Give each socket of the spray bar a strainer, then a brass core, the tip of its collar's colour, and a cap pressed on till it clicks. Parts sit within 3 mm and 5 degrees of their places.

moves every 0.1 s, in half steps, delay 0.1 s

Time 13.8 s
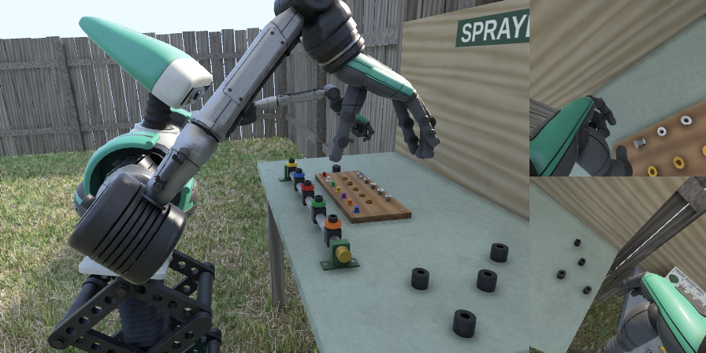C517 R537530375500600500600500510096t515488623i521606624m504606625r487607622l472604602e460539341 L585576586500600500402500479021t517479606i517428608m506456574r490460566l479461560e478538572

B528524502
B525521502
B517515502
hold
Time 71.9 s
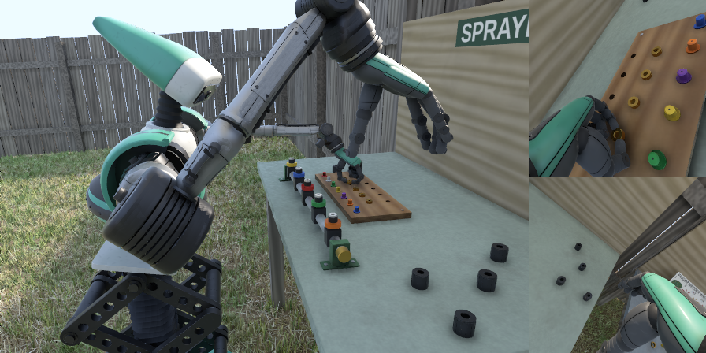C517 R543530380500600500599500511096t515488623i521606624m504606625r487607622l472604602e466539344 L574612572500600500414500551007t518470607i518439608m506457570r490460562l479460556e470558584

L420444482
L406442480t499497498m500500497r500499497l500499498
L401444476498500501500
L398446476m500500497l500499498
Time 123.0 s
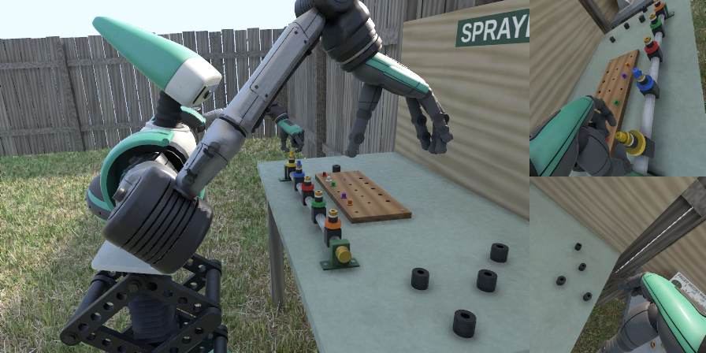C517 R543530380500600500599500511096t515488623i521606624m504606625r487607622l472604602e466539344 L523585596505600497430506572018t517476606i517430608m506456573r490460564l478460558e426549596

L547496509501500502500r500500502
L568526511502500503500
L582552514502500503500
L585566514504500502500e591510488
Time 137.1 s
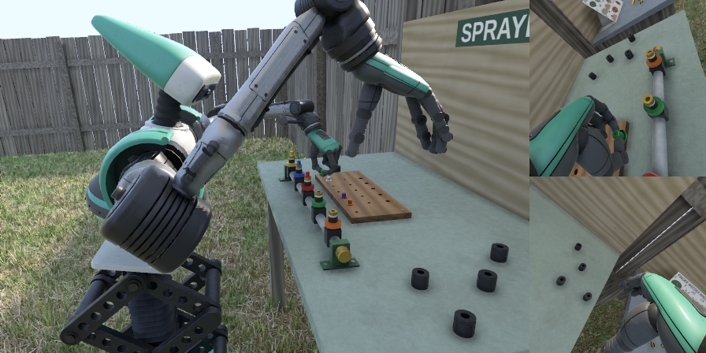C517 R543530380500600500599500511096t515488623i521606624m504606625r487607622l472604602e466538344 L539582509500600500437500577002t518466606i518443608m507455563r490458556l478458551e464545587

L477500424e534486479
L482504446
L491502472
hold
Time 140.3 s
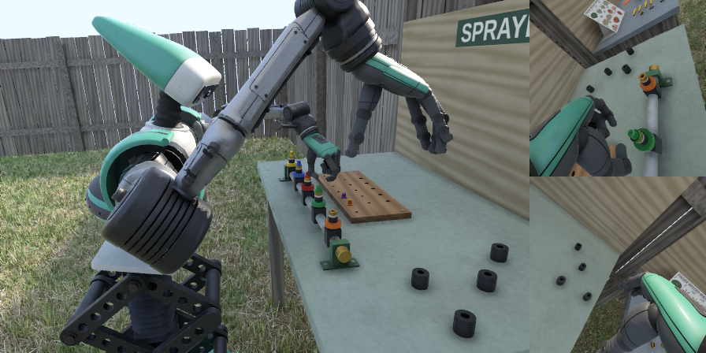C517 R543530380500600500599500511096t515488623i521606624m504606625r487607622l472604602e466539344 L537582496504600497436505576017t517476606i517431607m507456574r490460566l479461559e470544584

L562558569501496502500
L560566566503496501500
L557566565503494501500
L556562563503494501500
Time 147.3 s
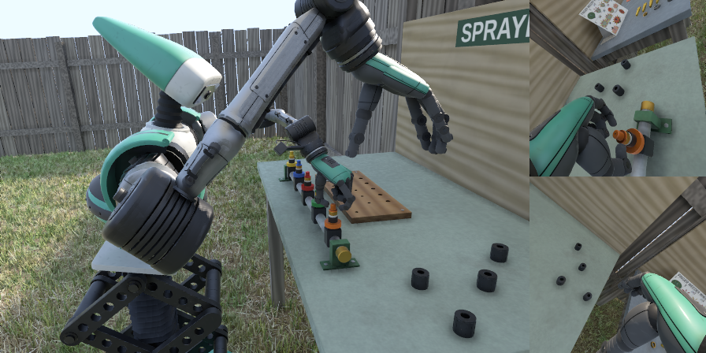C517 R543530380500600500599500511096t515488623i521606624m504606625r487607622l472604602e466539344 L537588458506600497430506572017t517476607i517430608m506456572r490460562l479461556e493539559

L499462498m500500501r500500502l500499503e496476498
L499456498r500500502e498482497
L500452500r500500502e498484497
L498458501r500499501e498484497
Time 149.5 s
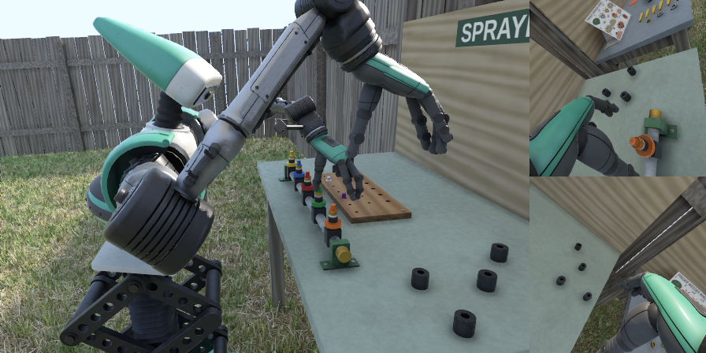C517 R543530380500600500599500511096t515488623i521606624m504606625r487607622l472604602e466539344 L537575459506600497429506571096t515509624i523399626m507397626r490460566l478461560e492533560

L517502595498478501500t500490500i500510500m500511500
L521508607499476503500t499490500i500511500m500511500e449510564
L520512610501476502500t500490500i500510500m500511500e448510558
L520514610501476502500t500498500i501500500m500501500e445512555
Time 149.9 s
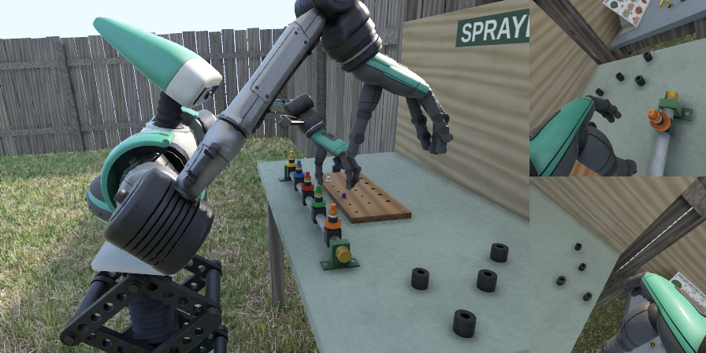C517 R543530380500600500599500511096t515488623i521606624m504606625r487607622l472604602e466539344 L541575477505600497420506559067t515494625i523413626m507412626r490460566l478461560e484535571

L520516610501476502500t500493499i500502499m500503499r500500498l501500498e446516549
L522516609501476502500t500499500i500502500m500503500r499500500l501500500e447516544
L520518610501476502500t500497500i500504500m500504500r500500501e448516538
L520516610501476502500t500497500m500503500r500500501
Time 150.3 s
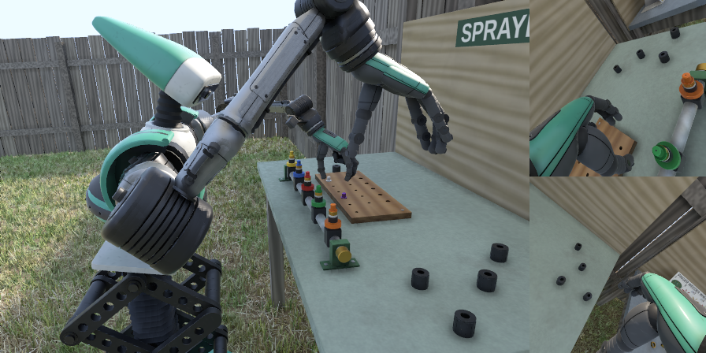C517 R543530380500600500599500511096t515488623i521606624m504606625r487607622l472604602e466539344 L546579499505600498411505545054t515487624i524418625m506418625r490460565l479460559e473538582

L520518610501476502500t500499500m500501500
L522518609500476500500
L522518609500476500500
L522518609501476502500
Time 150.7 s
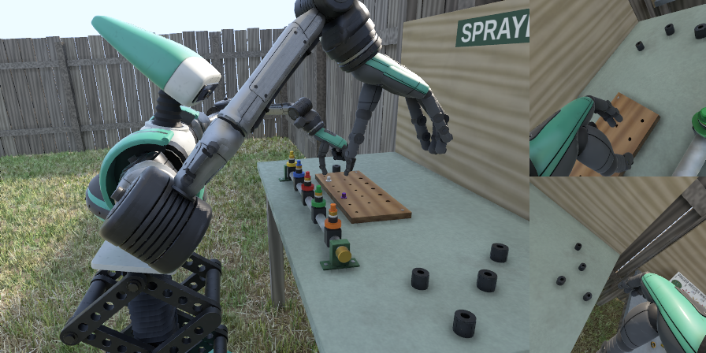C517 R543530380500600500599500511096t515488623i521606624m504606625r487607622l472604602e466538344 L551582522504600499404504529051t515486625i524420626m506420625r490460566l479461560e462542588

L522518609501476502500
L520520610501476502500
L520520610500476500500e477502509
L522520609500476500500
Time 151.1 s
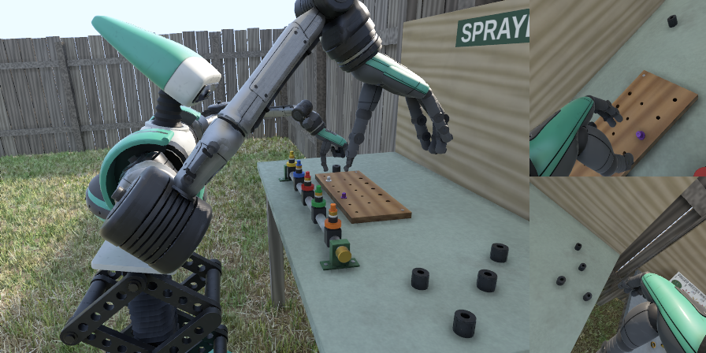C517 R543530380500600500599500511096t515488623i521606624m504606625r487607622l472604602e466538344 L555586545503600500401503512051t515486625i524420626m506420625r490460566l479461560e456545591

L522518609500476500500
L520520610501476502500
L520520610501476502500
L522520609500476500500
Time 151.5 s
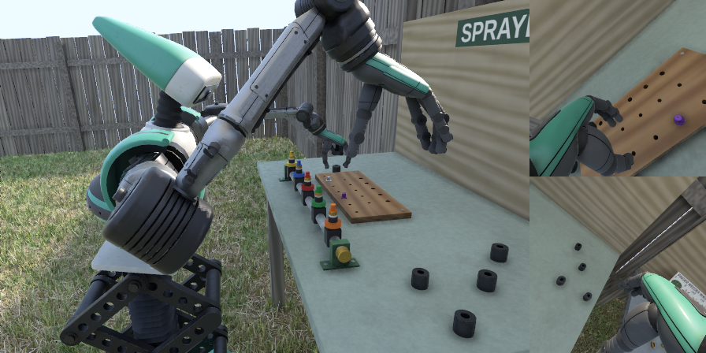C517 R543530380500600500599500511096t515488623i521606624m504606625r487607622l472604602e466539344 L560591567502600500400502495051t515486625i524420626m506420625r490460566l479461560e453546592

L522520609500476500500
L522520609501476502500
L521520607501476502500e523496491
L521520607500476500500
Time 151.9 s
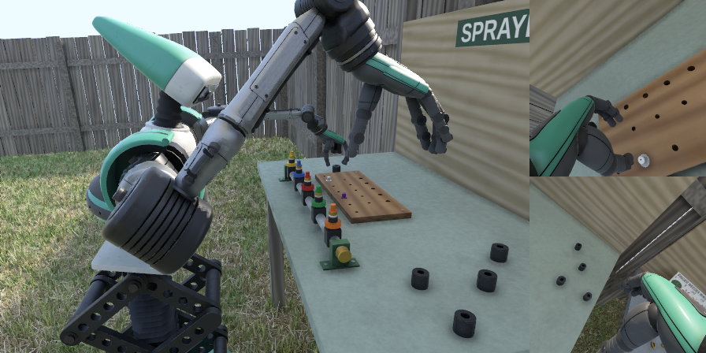C517 R543530380500600500599500511096t515488623i521606624m504606625r487607622l472604602e466539344 L565595590501600499402501478051t515486625i524420626m506420625r490460566l479461560e455548592

L520520610502476499500
L520522606503476501500
L521518597503476501500
L517514578500480500500
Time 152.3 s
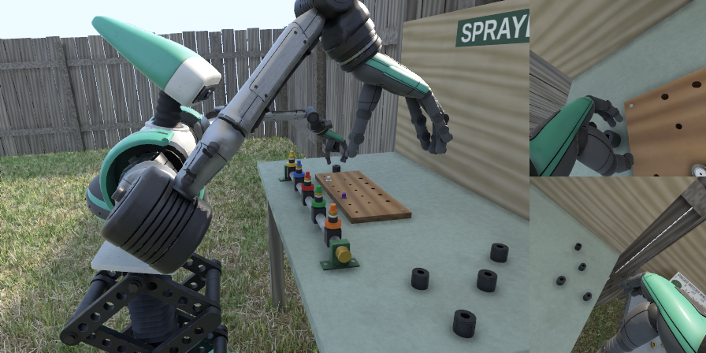C517 R543530380500600500599500511096t515488623i521606624m504606625r487607622l472604602e466539344 L569599612500600499408500462051t515486625i524420626m506420625r490460566l479461560e462548589

L513510557500484500500
L506504530
hold
hold
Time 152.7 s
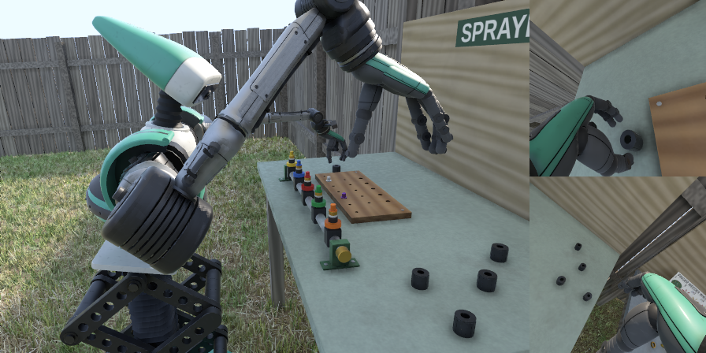C517 R543530380500600500599500511096t515488623i521606624m504606625r487607622l472604602e466539344 L572602625500600499412499452051t515486625i524420626m506420625r490460566l479461560e471550584

hold
L502520499502498499500t500495500i500505500m500505500
L502538499
L502542499i500505500m500505500
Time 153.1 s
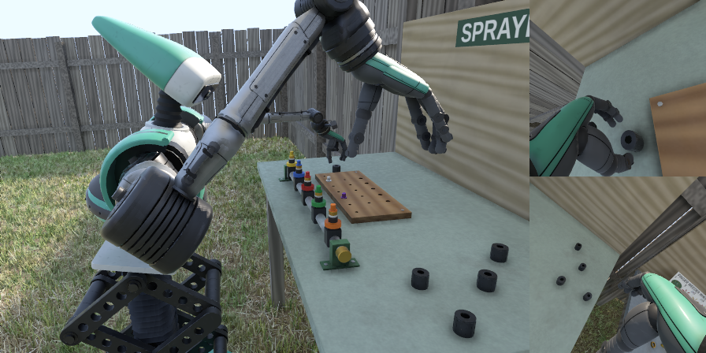C517 R543530380500600500599500511096t515488623i521606624m504606625r487607622l472604602e466538344 L572603625500600500413500451049t515485625i524421626m506421625r490460566l479461560e471551584

L500530500t500496500i500506500m500505500
L500514500t500496500i500506500m500505500
Lt500496500i500506500m500505500
Lt500495500i500506500m500505500
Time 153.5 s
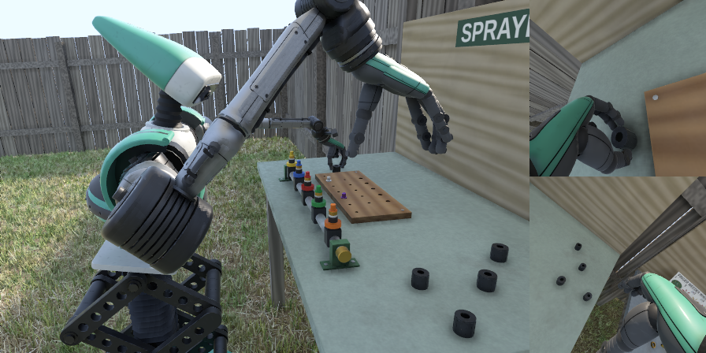C517 R543530380500600500599500511096t515488623i521606624m504606625r487607622l472604602e466539344 L572610625500600500413500451036t515480625i524429626m506428625r490460566l479461560e471553584

Lt500495500i500506500m500505500
L500500500t500499500i500504500m500505500
Lt500496499i500502499m500501499
Lt501490498i499503499m500502499r500500498l500500498
Lt501486497i499504498m500503498r500500497
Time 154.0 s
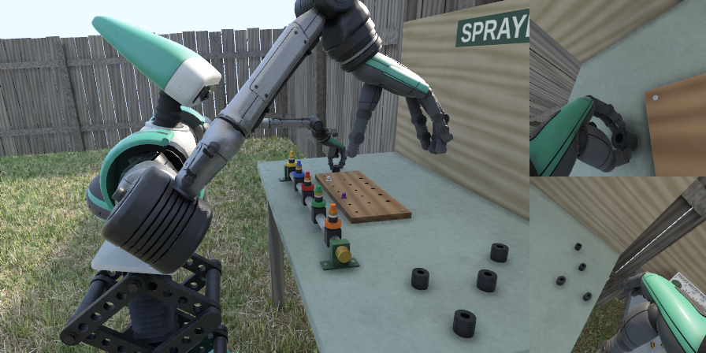C517 R543530380500600500599500511096t515488623i521606624m504606625r487607622l472604602e466539344 L572610625500600500413501451029t515478625i524434626m506433626r490460566l479461560e471553584

L500498500t501488497m500504498r500500497l500500497
L500492500i499507498m500506498r500500497
L499482498i499507499r500500497l501500498
L495466496r500500497l501499498
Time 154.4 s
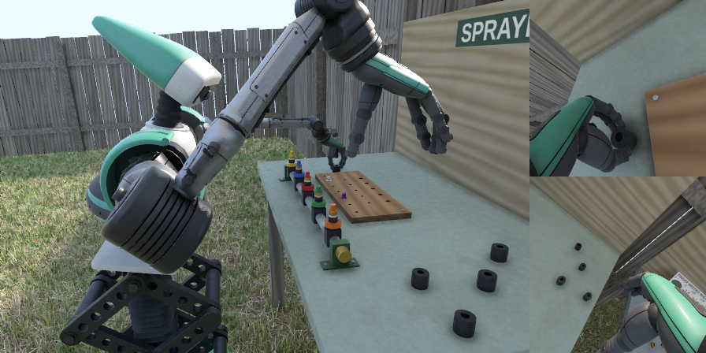C517 R543530380500600500599500511096t515488623i521606624m504606625r487607622l472604602e466539344 L572609625500600500413500451028t515475624i524433625m507432625r490460563l479460557e471553584

L488450494e480472514
L473432485r500500497l500500498
L456420475
L441416468m499505499r500499498l500500498
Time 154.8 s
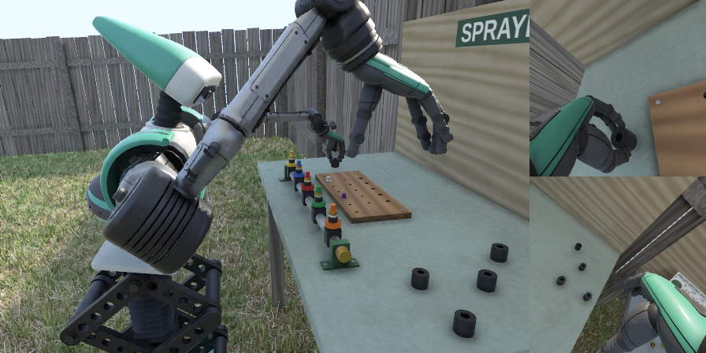C517 R543530380500600500599500511096t515488623i521606624m504606625r487607622l472604602e466539344 L570600623501600500413501451028t515476624i524434626m507433625r490460560l479460554e466548587

L435418462
L430424458
L426428456499502503500m500505498r499499499l500499499
L419434454
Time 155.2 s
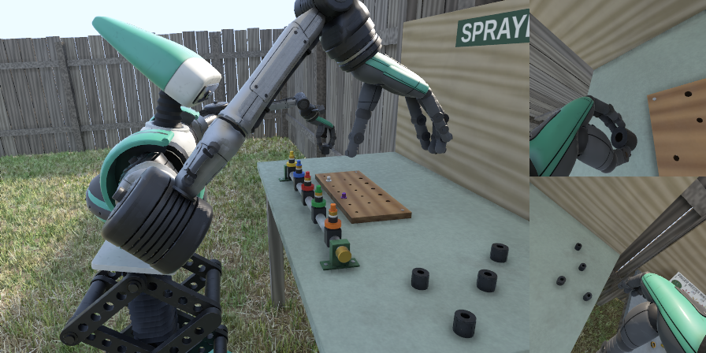C517 R543530380500600500599500511096t515488623i521606624m504606625r487607622l472604602e466539344 L557583616501600501413502451027t515476624i524434626m506433626r491459558l479460552e451545593

L418440452
L414448450t500489498r500499499l500499499
L412458449
L412480449
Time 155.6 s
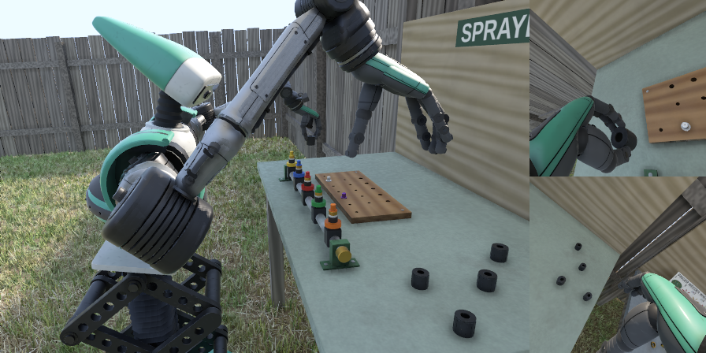C517 R543530380500600500599500511096t515488623i521606624m504606625r487607622l472604602e466539344 L540571606501600501413501451027t515476624i524434626m506433625r490458557l478459552e436546596

L415502451
L436522464
L460530477e461520496
L482524491e482512498
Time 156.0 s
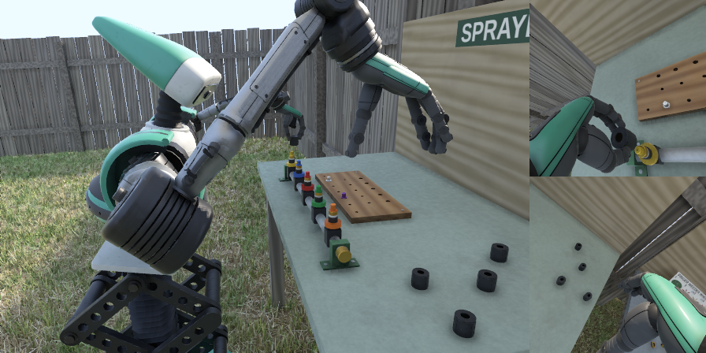C517 R543530380500600500599500511096t515488623i521606624m504606625r487607622l472604602e466539344 L524570597501600502413502451028t515476624i524434626m506433625r490458556l478458551e421551595

Le494506499
hold
L499498498498500501500
hold
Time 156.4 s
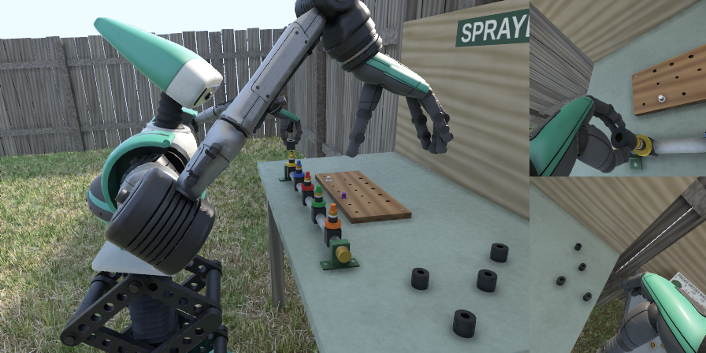C517 R543530380500600500599500511096t515488623i521606624m504606625r487607622l472604602e467539344 L521573596500600501413501451028t515476624i524434626m506433625r490458556l478458551e419552595

hold
L503516501499500498500
L504532502498500494500
L501544502
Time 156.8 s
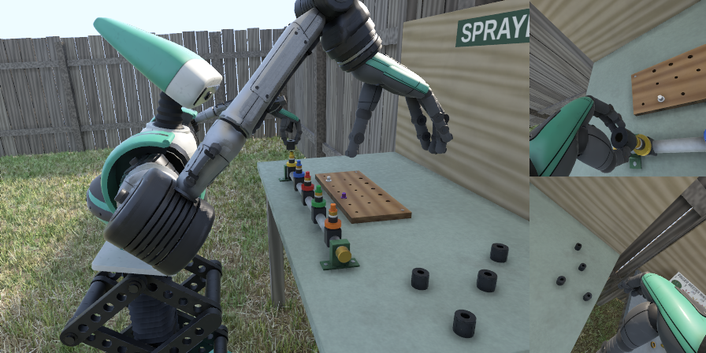C517 R543530380500600500599500511096t515488623i521606624m504606625r487607622l472604602e466539344 L522574596500600500413500451028t515476624i524434626m506433625r490458556l478458551e419552595

L498546501
L500540500
L500530500
L500520500
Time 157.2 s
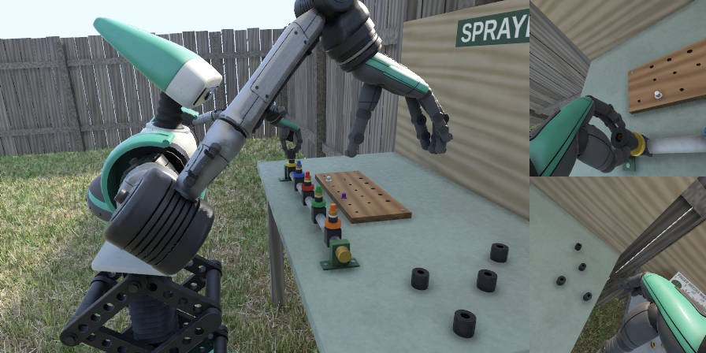C517 R543530380500600500599500511096t515488623i521606624m504606625r487607622l472604602e466539344 L522583596502600499413502451028t515476624i524434626m506433625r490458556l478458551e416553594

Re502500499 L500512500e499508498
L500506500
L500500500
hold
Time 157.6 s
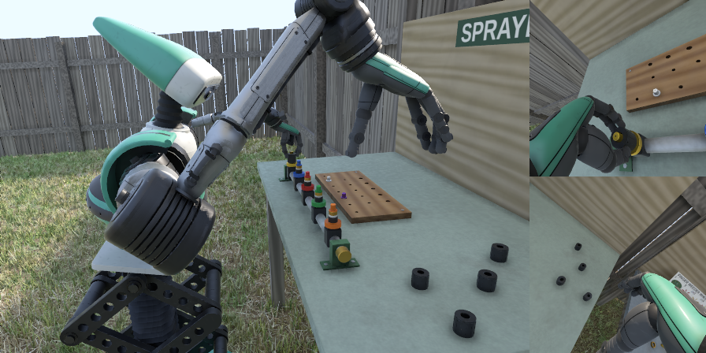C517 R543530380500600500599500511096t515488623i521606624m504606625r487607622l472604602e467539344 L522586596503600500413502451028t515476624i524434626m506433625r490458556l478458551e415554594

hold
Lt501491499i499504499m500503499r500499500
Lt500497500i500502500m500501500
Lt500501500i500499500m500499500r500501500
Li500499500m500499500r500501500
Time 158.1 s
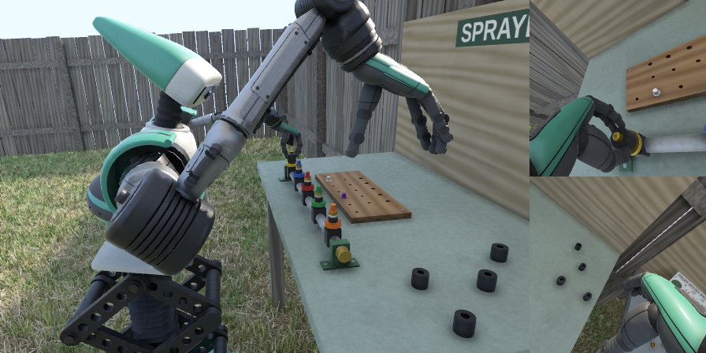C517 R543530380500600500599500511096t515488623i521606624m504606625r487607622l472604602e467539344 L522586596502600499413502451028t515477625i524434626m506433625r490457556l478458551e415554594

Lt500502500i500498500m500498500
Lt500502500i500497500m500497500
Lt500505500i500494500m500495500r500500501l500501501
Lt500503500i500494500r500502503l500500503
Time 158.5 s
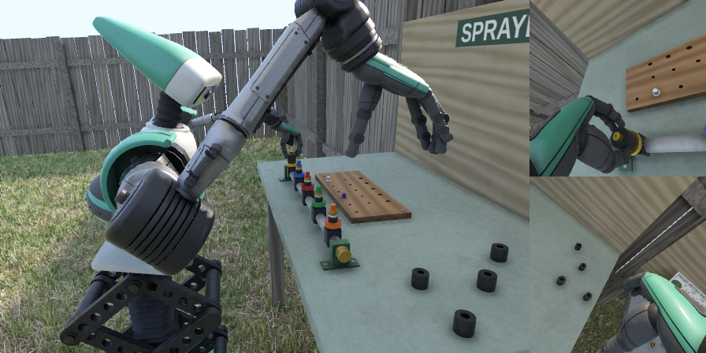C517 R543530380500600500599500511096t515488623i521606624m504606625r487607622l472604602e467539344 L522586596502600499413502451033t515479625i524431626m506430626r490458556l478458551e415554594

Lt500501500m500497500r500501506l500501504
Lr500501504l501503504
L500498500r500500503l501502505
L497488499501500502500r500500502
